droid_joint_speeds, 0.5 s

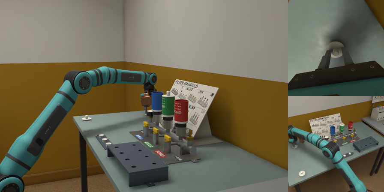R joints -33 39 58 0 83 151, 868 519 20, 0 0 -100, 88 -47 0, 36. Camera 380 -1315 439, 24 96 -16, 97 -24 0

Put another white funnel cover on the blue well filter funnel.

[0.00, 0.00, 0.00, 0.00, 0.00, 0.00, 0.91]
